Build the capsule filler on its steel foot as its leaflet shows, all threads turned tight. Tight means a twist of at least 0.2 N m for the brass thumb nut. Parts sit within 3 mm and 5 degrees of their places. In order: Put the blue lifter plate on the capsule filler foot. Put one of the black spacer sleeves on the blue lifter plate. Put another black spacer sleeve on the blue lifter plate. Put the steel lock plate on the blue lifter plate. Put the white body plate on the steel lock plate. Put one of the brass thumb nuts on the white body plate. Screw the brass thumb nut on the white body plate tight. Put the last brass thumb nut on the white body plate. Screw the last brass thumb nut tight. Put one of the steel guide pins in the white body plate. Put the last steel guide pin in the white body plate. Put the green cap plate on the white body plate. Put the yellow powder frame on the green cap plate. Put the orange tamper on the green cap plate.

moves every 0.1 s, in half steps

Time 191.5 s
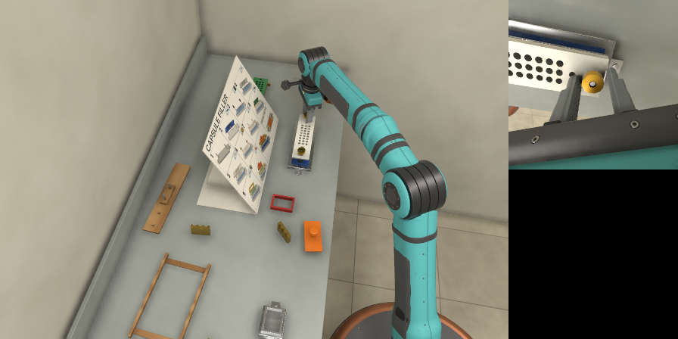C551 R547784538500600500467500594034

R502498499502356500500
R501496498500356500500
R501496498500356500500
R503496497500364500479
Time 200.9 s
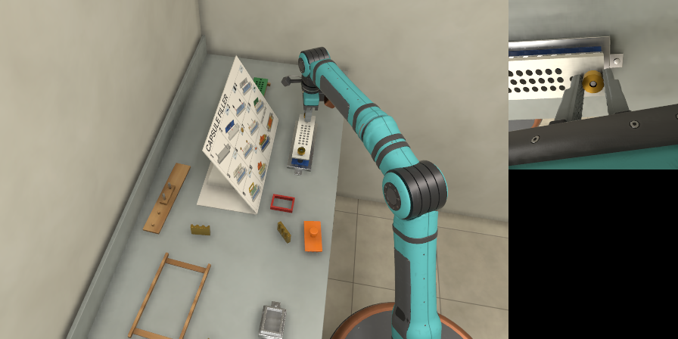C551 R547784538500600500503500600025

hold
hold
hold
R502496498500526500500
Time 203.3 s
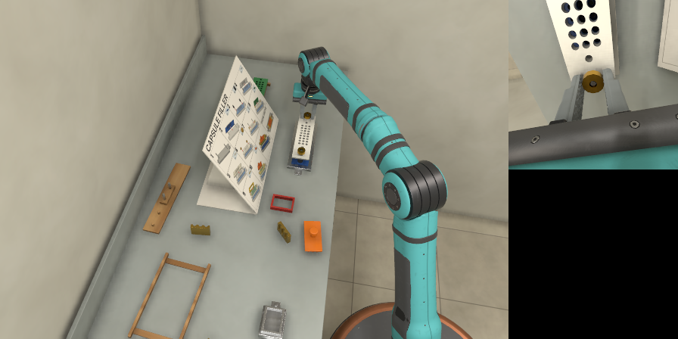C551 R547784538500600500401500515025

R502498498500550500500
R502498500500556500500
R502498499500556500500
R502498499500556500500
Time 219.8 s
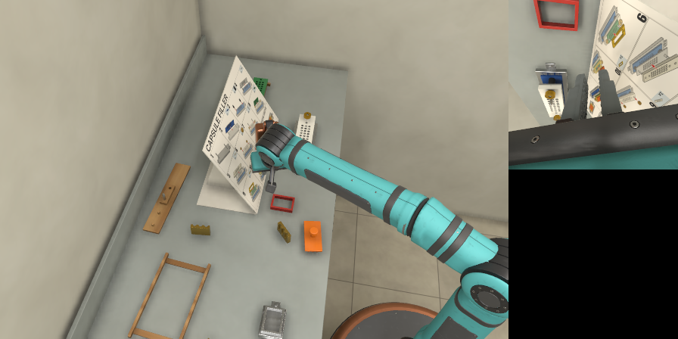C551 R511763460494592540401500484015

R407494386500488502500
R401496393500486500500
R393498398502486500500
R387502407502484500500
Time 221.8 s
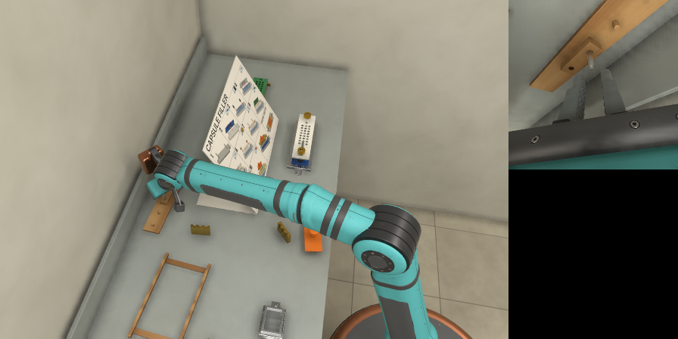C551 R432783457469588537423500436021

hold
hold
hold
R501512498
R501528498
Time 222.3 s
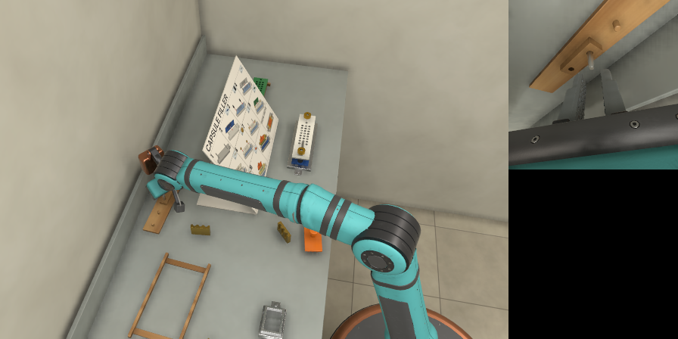C551 R431784457469587537423500436021

R501538498
R504534498
R504522498
hold
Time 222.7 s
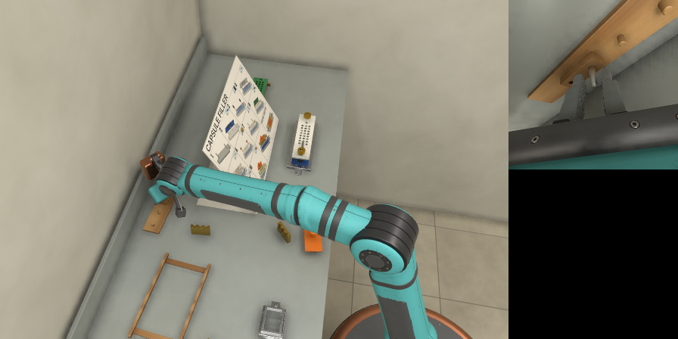C551 R432790457469587537423500436021

hold
R501496498500500500479
R501496498
hold
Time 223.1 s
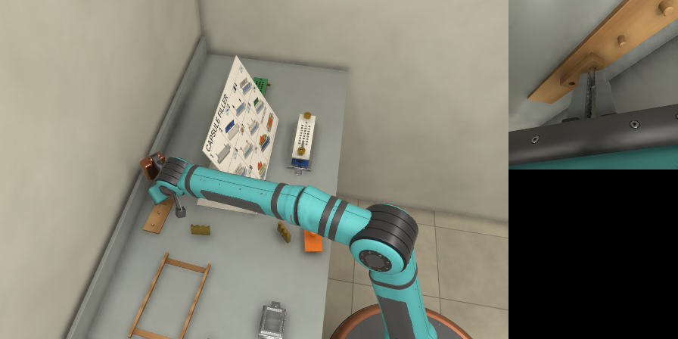C551 R432790457469588537423500436007

hold
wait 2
R501468498
R504436495
R515404482500502500500
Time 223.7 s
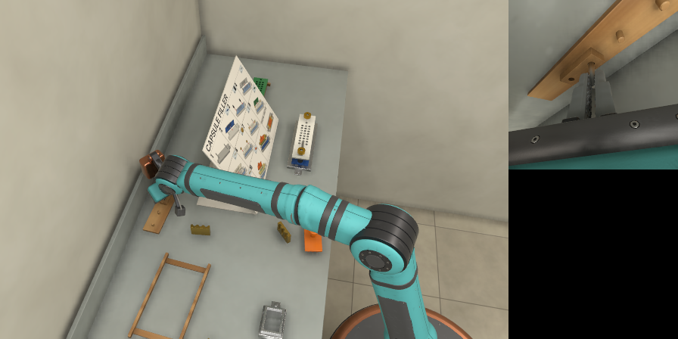C551 R431787457469588537423500436006

R531394463500504500500
R552404437500506500500
R570424415500508500500
R583446400500510500500
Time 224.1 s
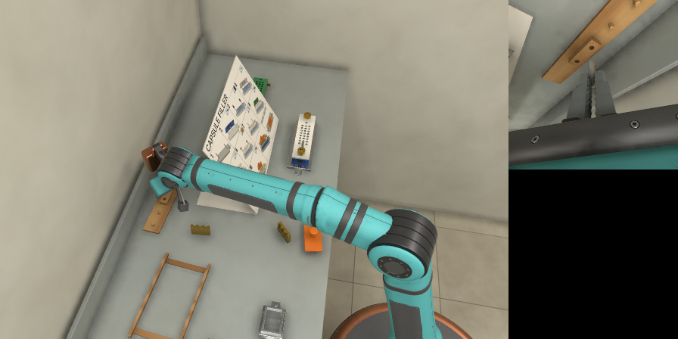C551 R438772448470588538421500438006

R591460396500512500500
R602472402500512500500
R613478417500514500500
R627482441500514500500
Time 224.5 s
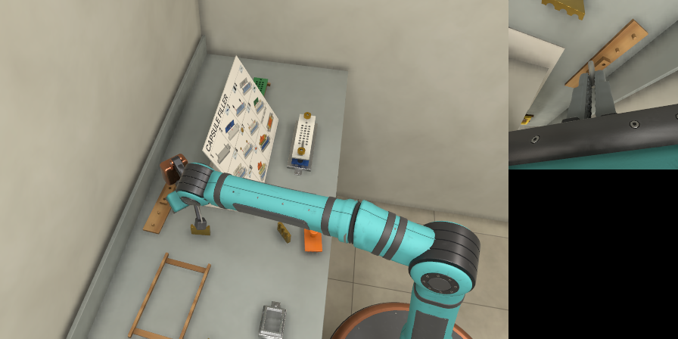C551 R454766432472587541417500444006

R638486468498516499500
R641490499498516499500
R640494525498516499500
R633498550500514500500
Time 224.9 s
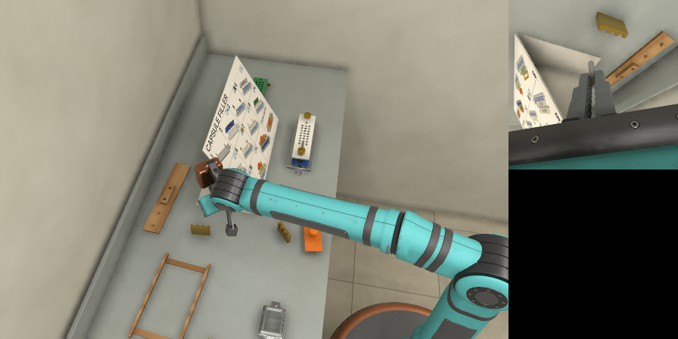C551 R477765430476587542413499451006

R628502566501514498500
R622504578501512498500
R615504587501512498500
R609504595501512498500
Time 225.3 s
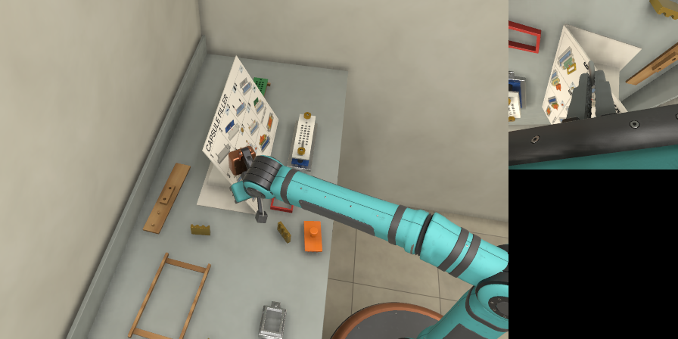C551 R497766442479588544409500458006

R603502601500512500500
R597504607501510498500
R593502613500510500500
R586502617503508499500
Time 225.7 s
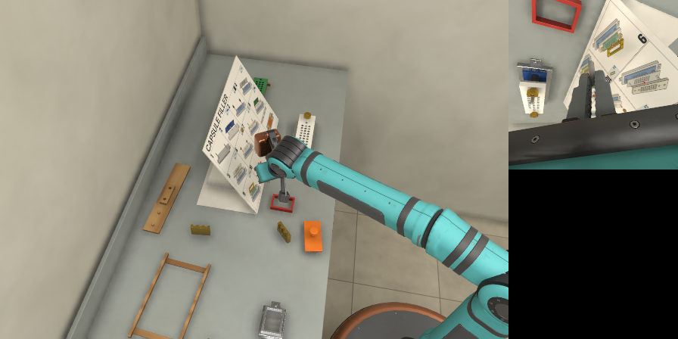C551 R513767460482588544407500463006

R581502622502508501500
R575502625503508499500
R570502628501508498500
R564502631
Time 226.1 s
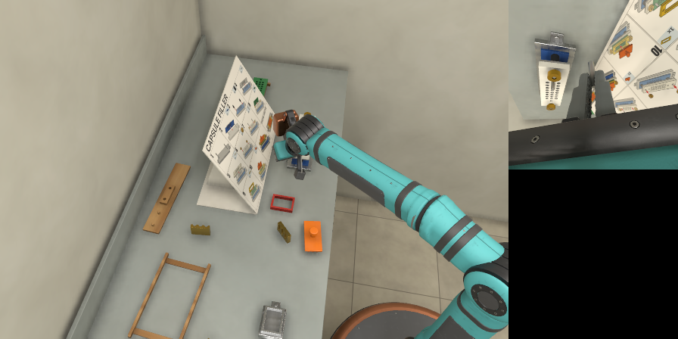C551 R525767477484588545406499467006

R560502633502506501500
R556502635502508501500
R553502635502512501500
R550506635
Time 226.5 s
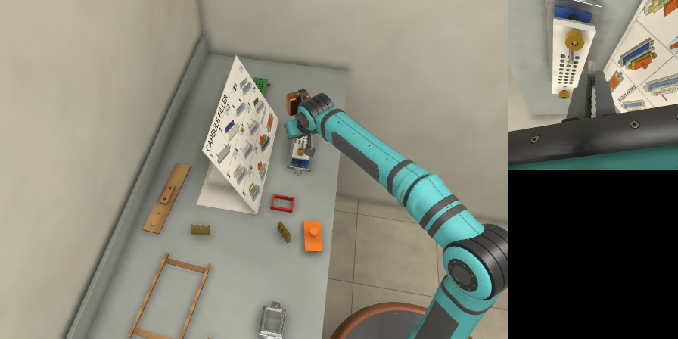C551 R535768502486588546404499472006

R548510635
R547518629
R546526620
R537534593
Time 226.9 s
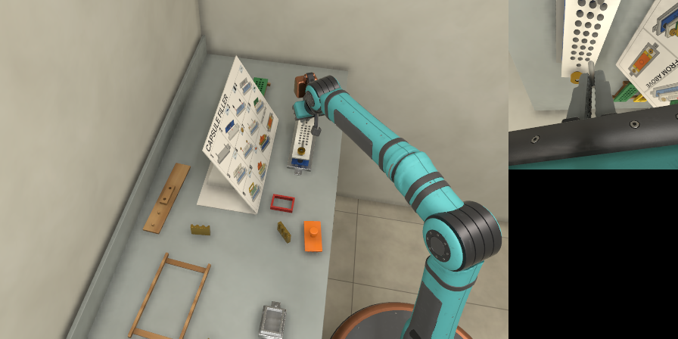C551 R542771521487588546404500474006

R524536563
R512524532
R507512512
hold
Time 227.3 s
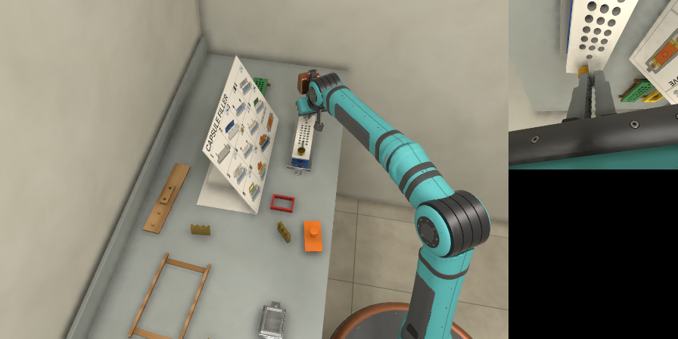C551 R546776532487588546404500474006

hold
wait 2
R502498499
R503502497
R503506497
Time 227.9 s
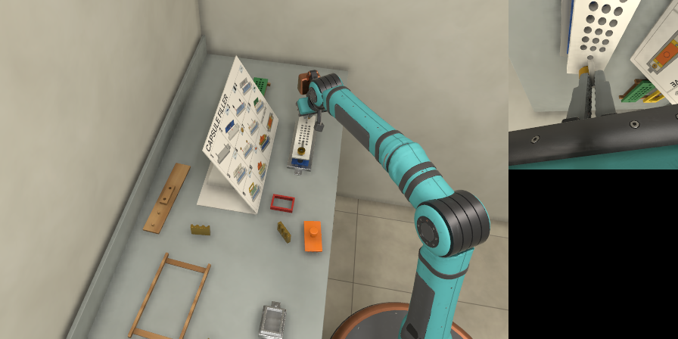C551 R546777532487588547403500474006

R503510497
R501512498
R501512498
R501512498
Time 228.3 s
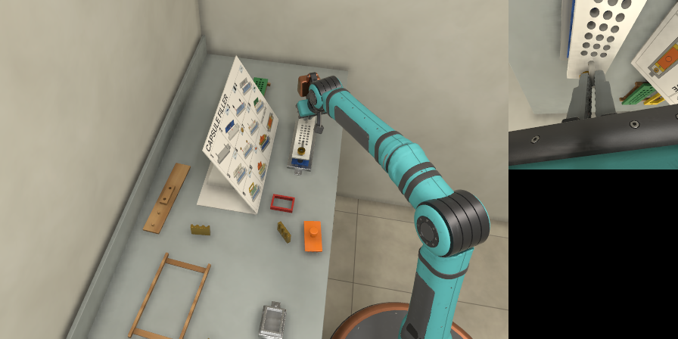C551 R546779532487588547403500474006

R502512499
R502512499
hold
hold
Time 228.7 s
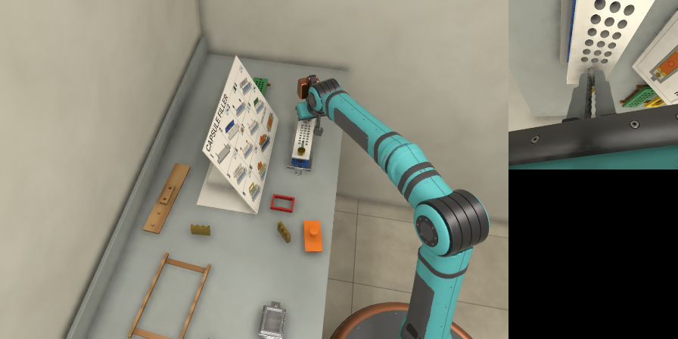C551 R546781532487588547403500474006

hold
R502500499500500500510
R502500499500500500509
hold
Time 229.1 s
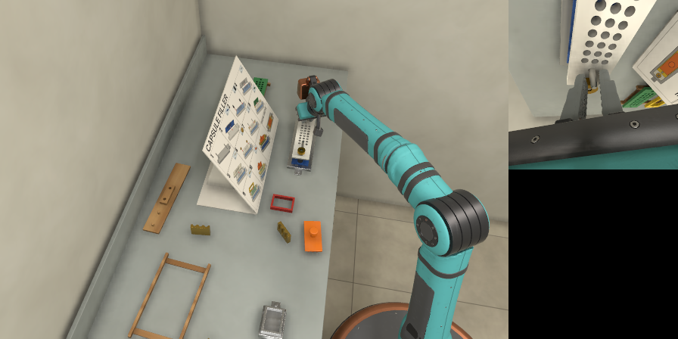C551 R546782532487587547403500474016

hold
hold
hold
R502476499
